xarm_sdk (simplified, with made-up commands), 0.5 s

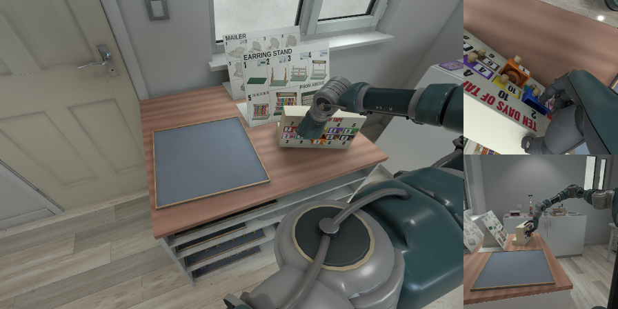R 260 -676 955, 54 -69 -48, -29 38 -88, 36, tips 16 11 124, 15 79 125, 6 44 74, -10 40 66, -21 39 60. Base. Head -50 48. Camera 100 -64 1421, 43 -51 -74, -77 -64 0
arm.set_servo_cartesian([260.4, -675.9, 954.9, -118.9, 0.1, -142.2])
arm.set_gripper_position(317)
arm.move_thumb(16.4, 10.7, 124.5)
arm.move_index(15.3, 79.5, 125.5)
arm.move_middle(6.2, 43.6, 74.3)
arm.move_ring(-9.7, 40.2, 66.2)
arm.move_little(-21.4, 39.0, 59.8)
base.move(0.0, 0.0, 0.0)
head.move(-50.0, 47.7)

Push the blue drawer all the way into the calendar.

arm.set_servo_cartesian([260.0, -678.9, 948.8, -115.1, -0.1, -142.4])
arm.set_gripper_position(194)
arm.move_thumb(18.6, 34.0, 121.5)
arm.move_index(15.1, 82.7, 125.4)
arm.move_middle(6.1, 43.6, 73.8)
arm.move_ring(-9.8, 40.9, 66.1)
arm.move_little(-21.0, 38.3, 59.3)
base.move(0.1, -0.1, 0.0)
